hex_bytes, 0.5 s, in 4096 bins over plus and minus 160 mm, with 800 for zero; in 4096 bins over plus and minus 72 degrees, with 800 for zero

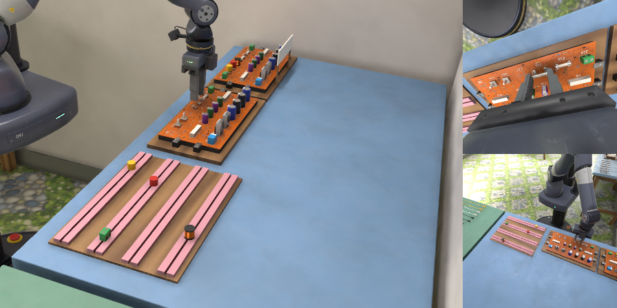R -50 636 1344, -1 100 -1, 34 1 94, 31. Base. Camera 696, 3 52 85, 100 -6 0

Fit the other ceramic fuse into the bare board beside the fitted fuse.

7FE7FD82C800800800FC8800800800
